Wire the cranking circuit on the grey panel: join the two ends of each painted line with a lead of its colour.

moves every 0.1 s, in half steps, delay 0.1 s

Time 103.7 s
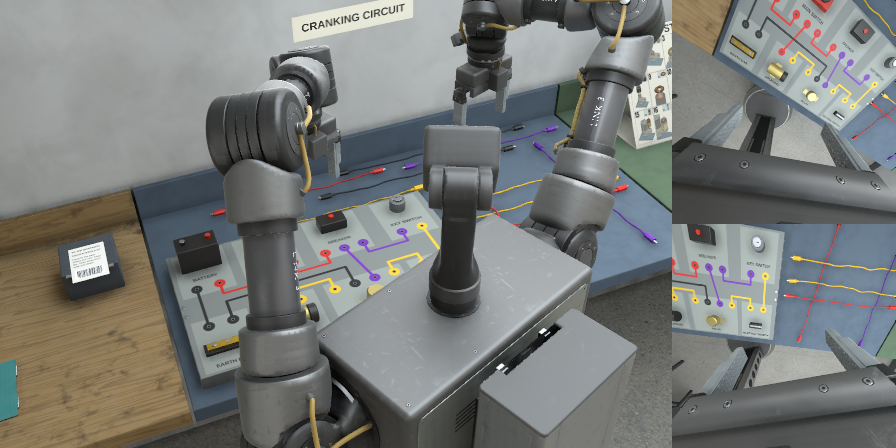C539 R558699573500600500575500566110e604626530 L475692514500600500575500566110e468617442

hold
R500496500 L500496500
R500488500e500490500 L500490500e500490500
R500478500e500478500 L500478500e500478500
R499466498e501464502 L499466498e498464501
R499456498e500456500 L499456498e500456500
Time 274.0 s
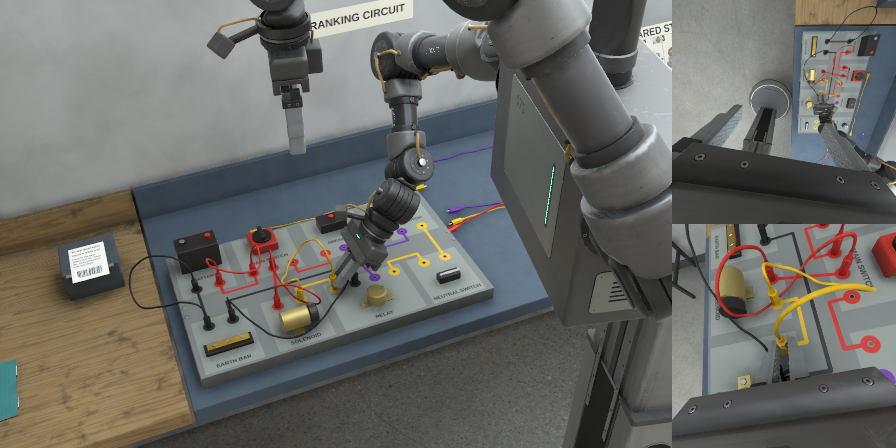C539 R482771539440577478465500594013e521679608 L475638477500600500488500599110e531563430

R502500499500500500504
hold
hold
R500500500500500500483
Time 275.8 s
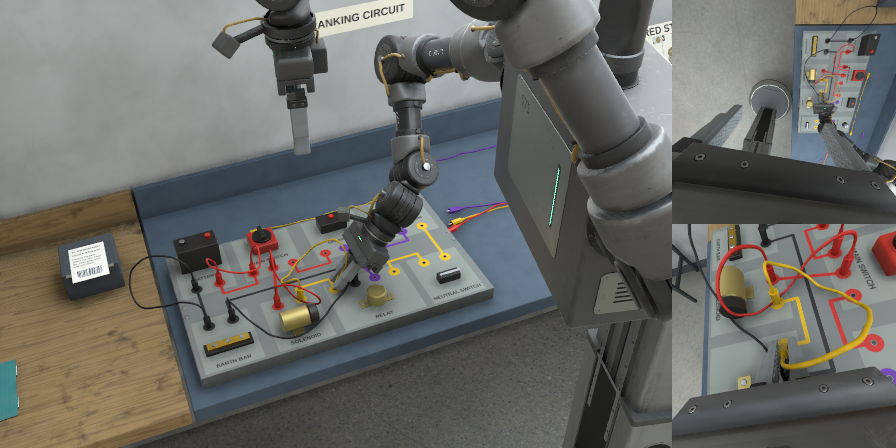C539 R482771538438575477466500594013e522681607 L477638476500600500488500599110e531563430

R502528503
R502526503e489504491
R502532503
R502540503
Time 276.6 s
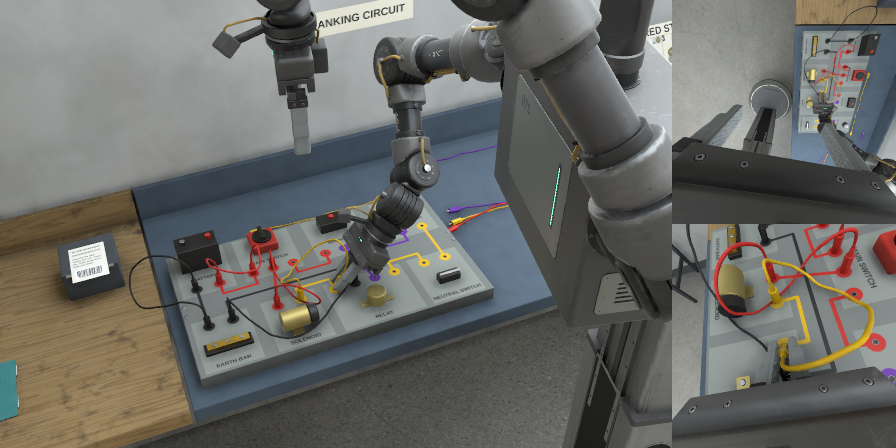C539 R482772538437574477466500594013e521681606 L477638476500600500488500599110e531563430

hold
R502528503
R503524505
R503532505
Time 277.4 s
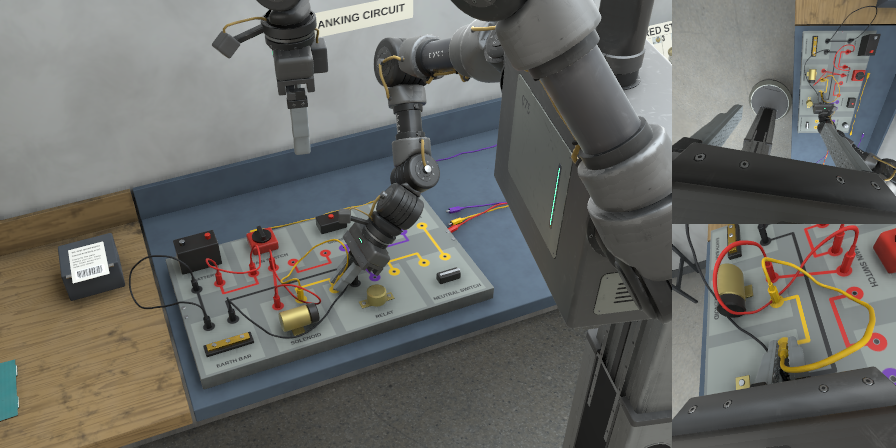C539 R482773538437574477466500594013e521682606 L477638476500600500488500599110e531563430

hold
hold
R503522505
R503506505
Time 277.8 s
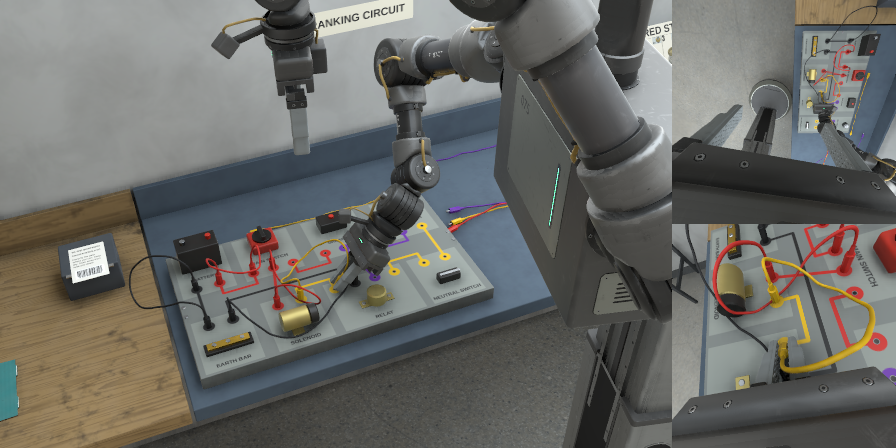C539 R482773538437574477466500594013e521682606 L477638476500600500488500599110e531563430

R502502503
R502500503
hold
hold
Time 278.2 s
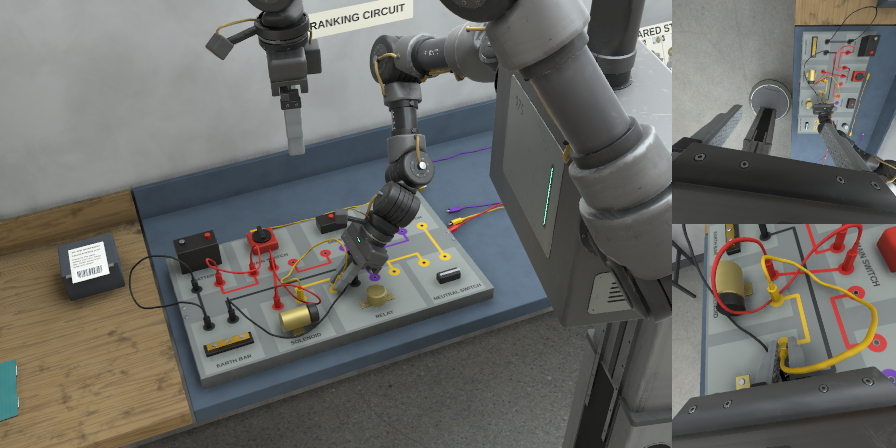C539 R482772538440577477465501594013e521680607 L475638477500600500488500599110e531563430

hold
hold
hold
R503500505
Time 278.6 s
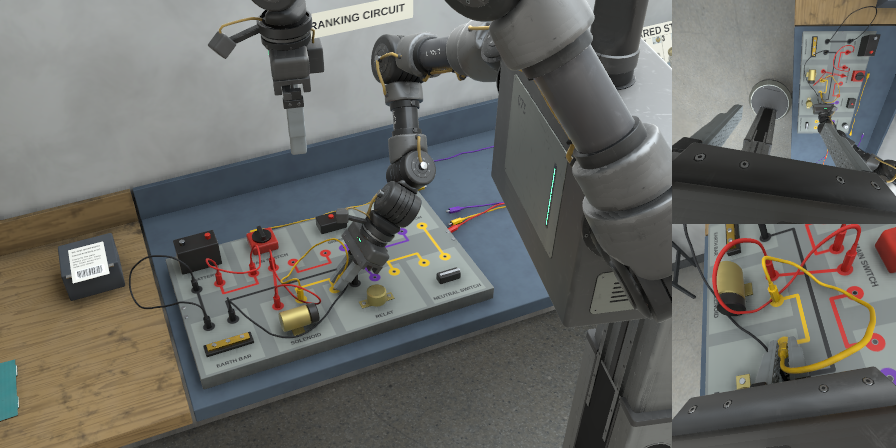C539 R482772539440576477465500594013e521680607 L475638477500600500488500599110e531563430

R505496504502500499500
R505492504504496492500
R502492503509490484500
R497490499511484478500e461446500
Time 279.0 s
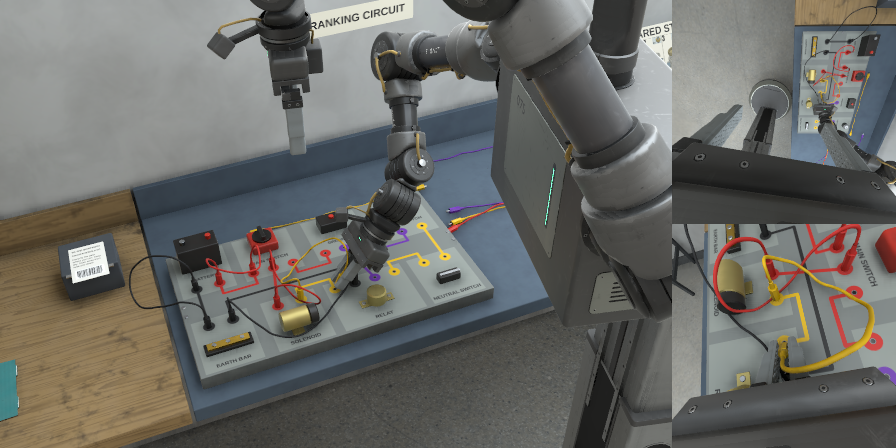C539 R483771539444579478463500593013e520677608 L476638477500600500488500599110e531563430

R495492496515480473500
R495492496518480470500
R496496498519480467500
R497498499517480469500
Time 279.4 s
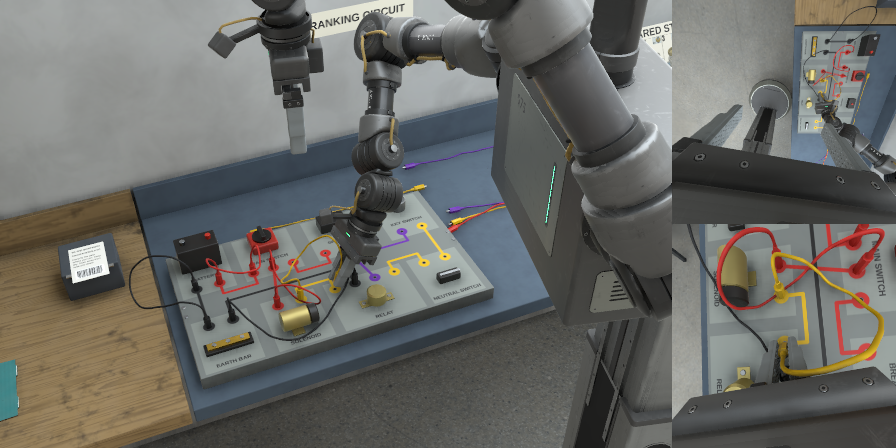C539 R482770538461590480451498587013e510667606 L475638477500600500488500599110e531563430

R496500501516480470500
R497500499515482475500
R499500498512486479500
R500500500510492486500
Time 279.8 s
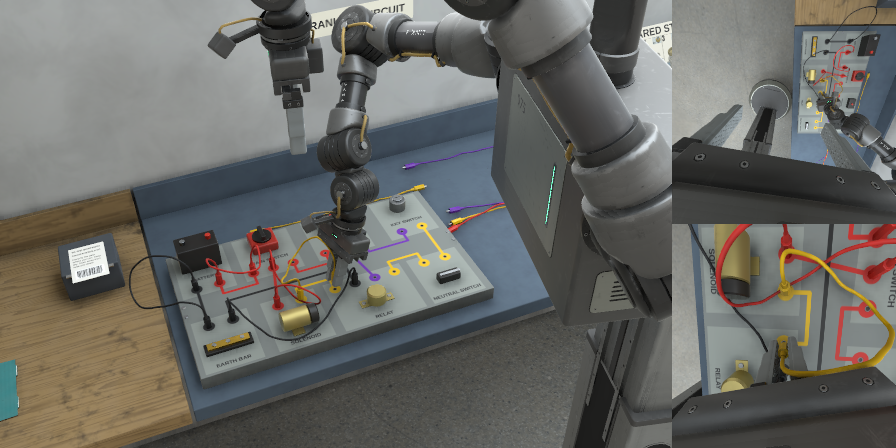C539 R482770539479597485441500581013e501663599 L475638477500600500488500599110e531563430

R499500498506496491500
hold
hold
hold
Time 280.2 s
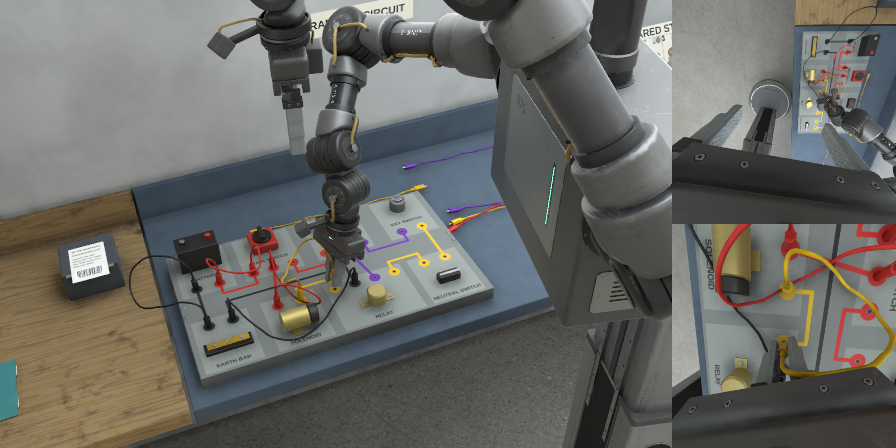C539 R481770538483598487439500580013e498662597 L475638477500600500488500599110e531563430

R501504497
R499510496
R498514494
R498514497
R499514498
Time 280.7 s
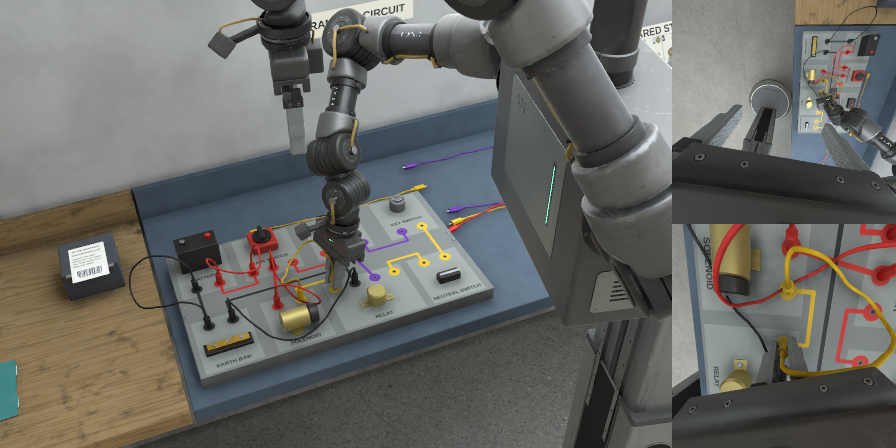C539 R481772538483598487439500580013e498664596 L475638477500600500488500599110e531563430

R500514500e498506497
Re495504493
hold
hold
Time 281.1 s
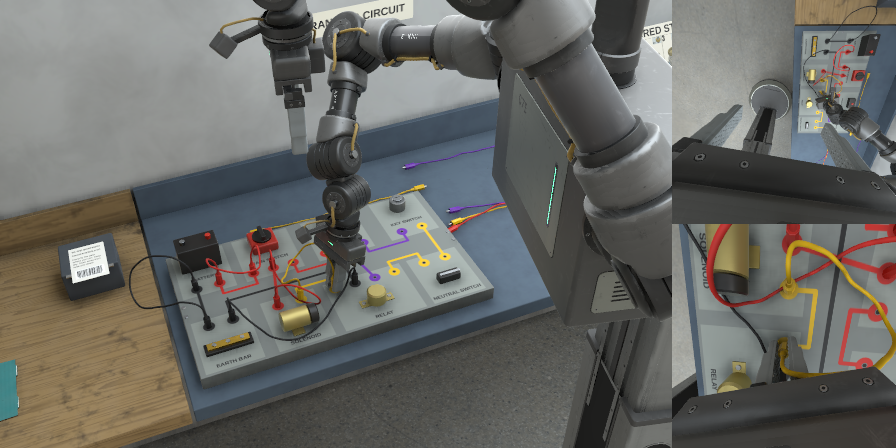C539 R481773538483598487439500580013e497664595 L476638477500600500488500599110e531563430

hold
hold
R500508500
hold
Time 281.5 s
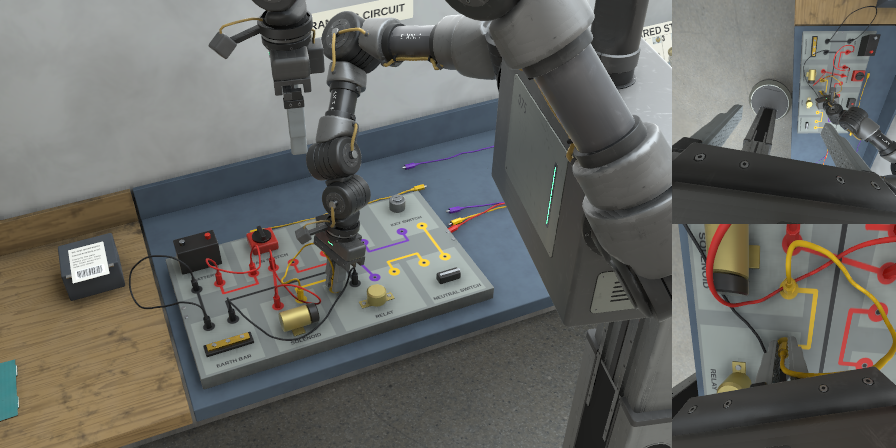C539 R481773538483598487439500580013e497664595 L476638477500600500488500599110e531563430

R500510500
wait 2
R500508500
hold
R500506500500500500510
R500502500500500500504
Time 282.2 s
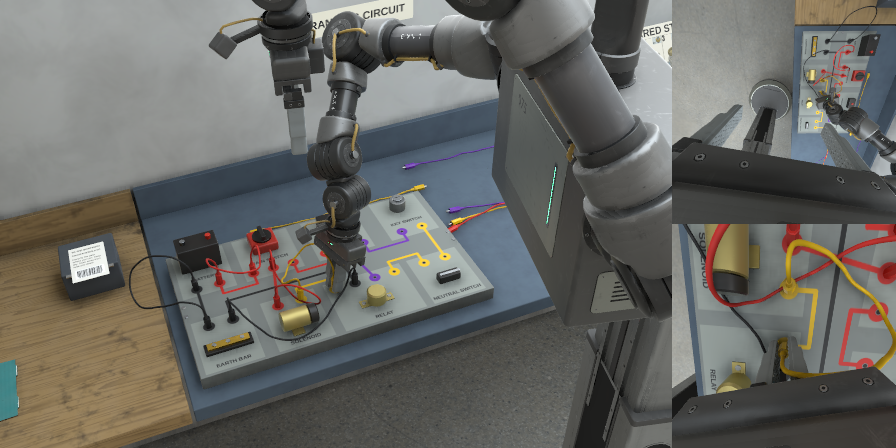C539 R481773538483598487439500580016e497664595 L476638477500600500488500599110e531563430

R500496500
R500484500
R500482500
hold
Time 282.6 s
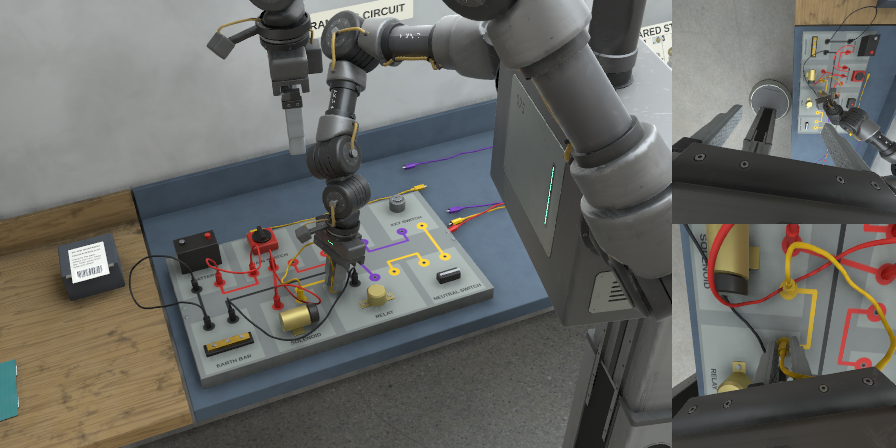C539 R481772538483598487439500580017e497664596 L475638477500600500488500599110e531563430

hold
R500500500
R500500500500500500483
hold
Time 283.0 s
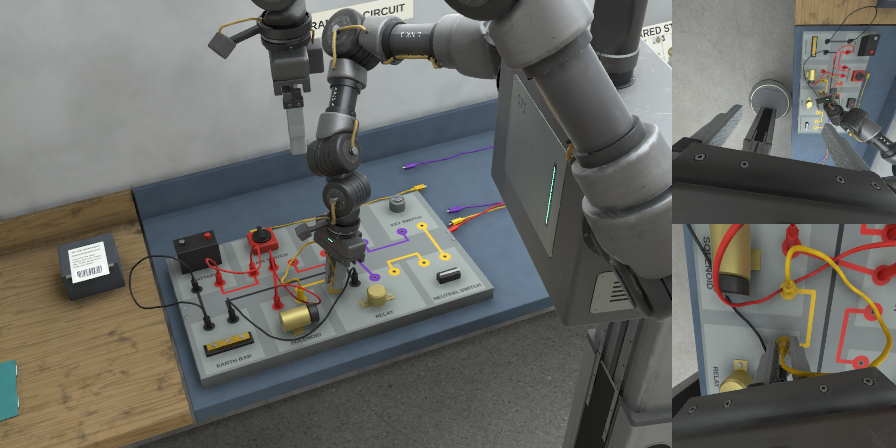C539 R481771538483598487439500580017e498663596 L475638477500600500488500599110e531563430

hold
hold
R500500500
hold
hold
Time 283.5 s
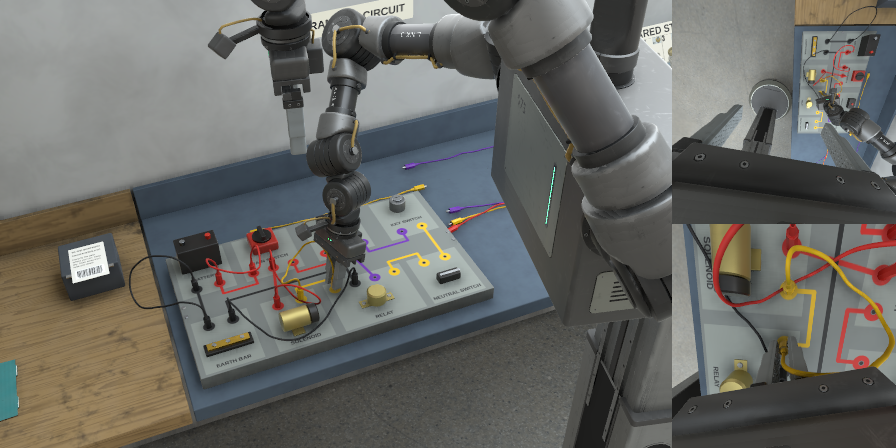C539 R481771538483598487439500580013e498663596 L475638477500600500488500599110e531563430

hold
R500510500
R500520500
R500528500
R500530500
hold
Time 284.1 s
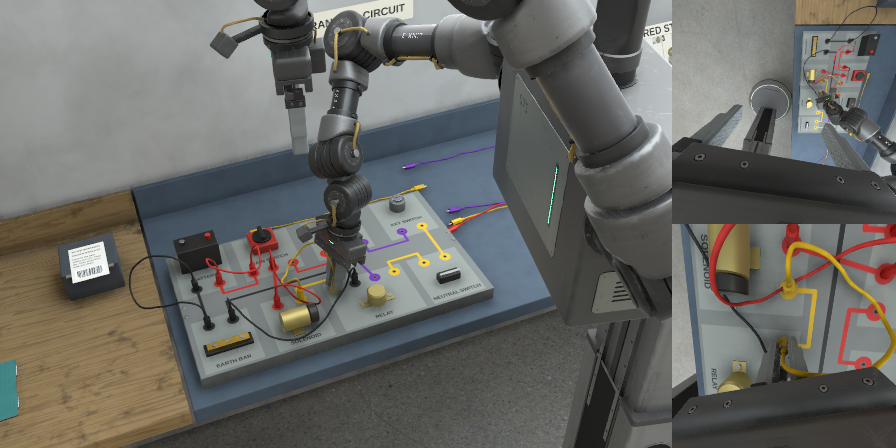C539 R481773538482598487440499580013e498664596 L476638477500600500488500599110e531563430

hold
R500514500
R500508500
R500502500
R500500500
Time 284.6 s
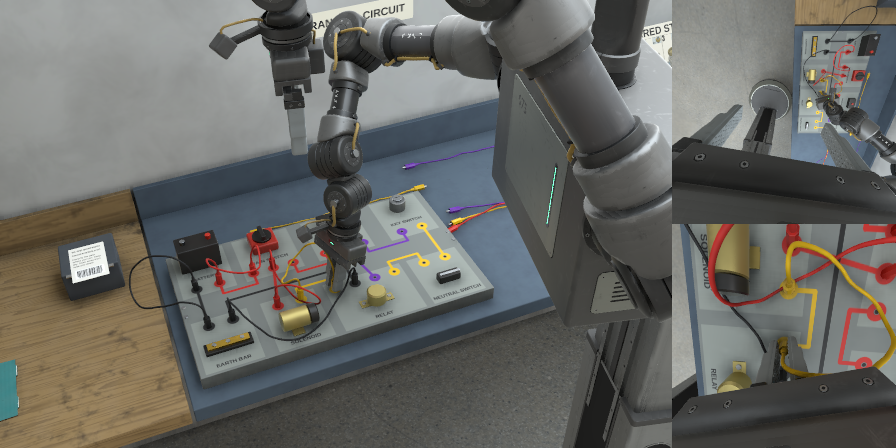C539 R481773538482598487440499580013e498664596 L476638477500600500488500599110e531563430

R500498500
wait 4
R500496500
hold
hold
R500496500500500500515
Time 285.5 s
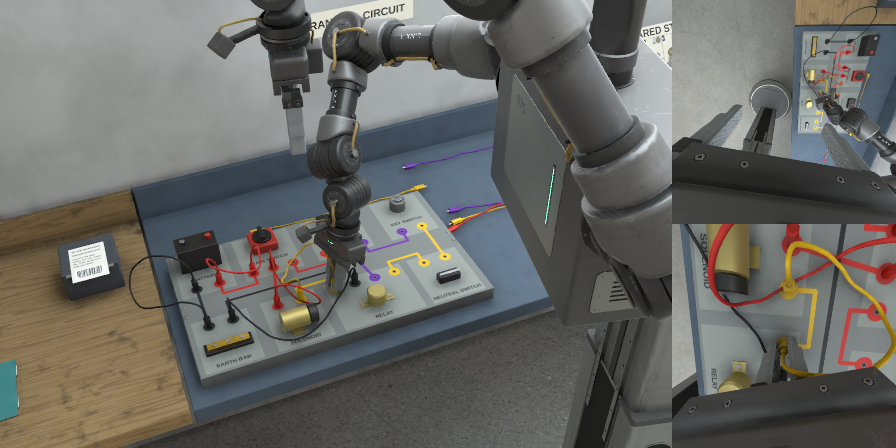C539 R481773538483598487439500580013e498664596 L475638477500600500488500599110e531563430

hold
hold
hold
R502490503
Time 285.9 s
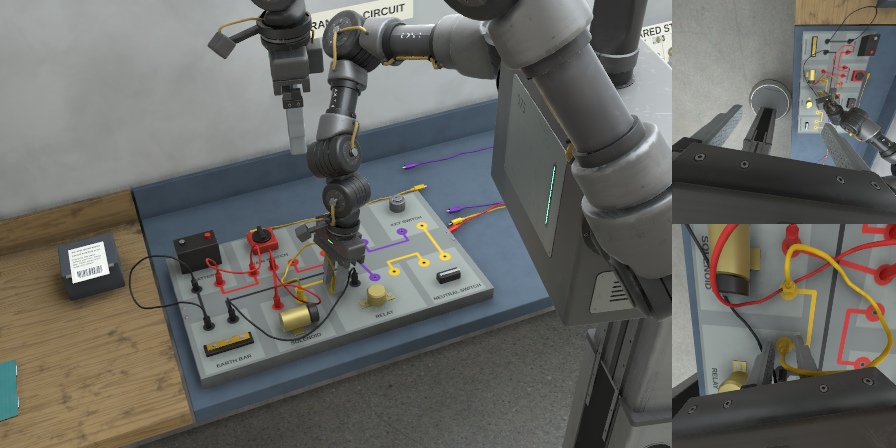C539 R481772538483598487439500580028e498664596 L476638477500600500488500599110e531563430

R506470508e504476512
R515444521500494500500e518456534
R531420537499488503500e550450562
R540418550497478507500e589460587
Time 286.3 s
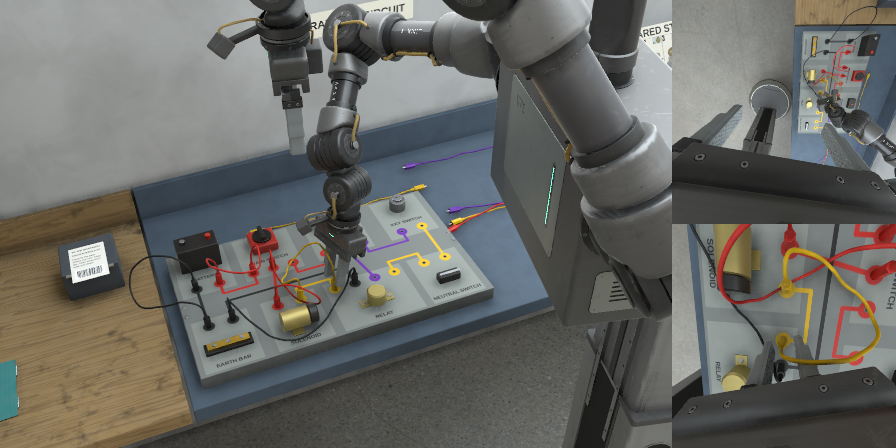C539 R482767540483598487439500579028e499660598 L475638477500600500488500599110e531563430

R543434551490472514500e616470590
R540460548486468519500
R538476541482470523500
R532486536481474525500
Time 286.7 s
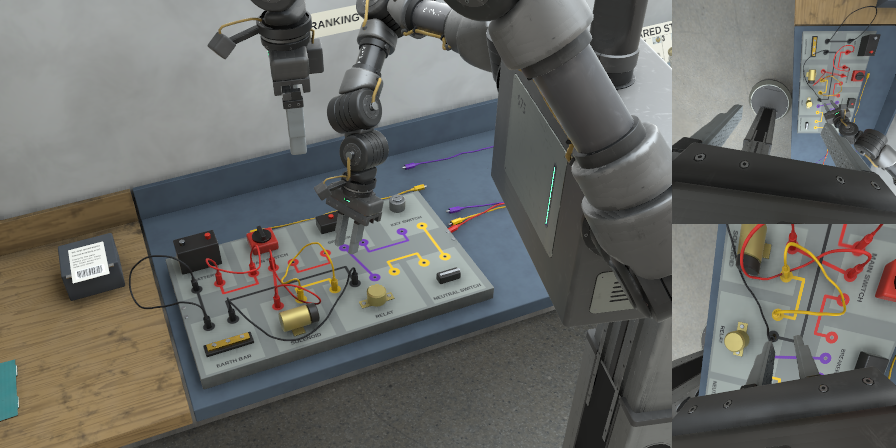C539 R491754550477595477425498566028e525652618 L476638477500600500488500599110e531563430

R531490534481476528500
R533494533484476533500
R535496537483476539500
R535500537485478542500
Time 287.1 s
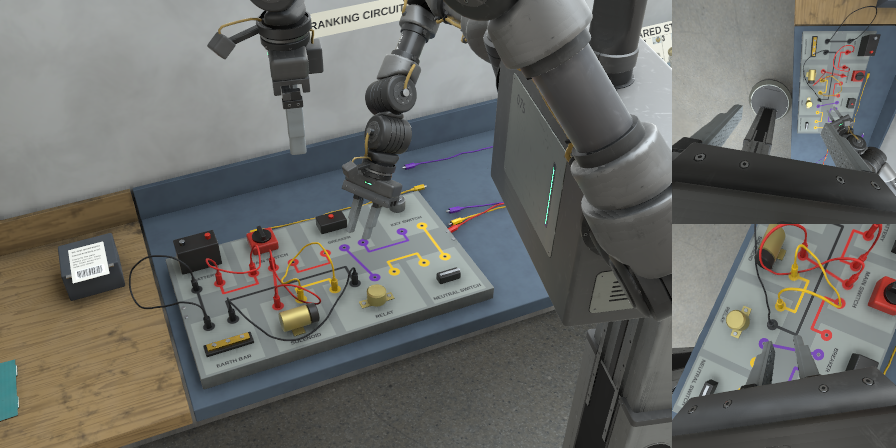C539 R496752555467587463417491555028e541650624 L475638477500600500488500599110e531563430

R536502538489478547500
R535504537494478548500
R535504537498480550500
R536506534504480551500e498534494
